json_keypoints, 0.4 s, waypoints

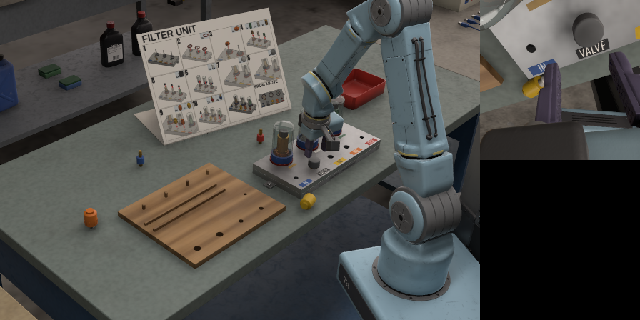R 157 -373 945, 2 -10 -99, -95 -33 2, 42. Base. Camera 802 1040 1918, -26 -80 -55, -96 29 4
{"arm": {"points": [154.8, -361.4, 1064.3, 186.1, -363.2, 944.4, 127.7, -383.4, 945.4]}, "base": [0.0, 0.0, 0.000]}

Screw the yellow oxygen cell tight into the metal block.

{"arm": {"points": [189.1, -304.5, 1058.5, 213.2, -341.0, 942.6, 151.8, -334.3, 944.1]}, "base": [-0.2, -0.1, 0.000]}
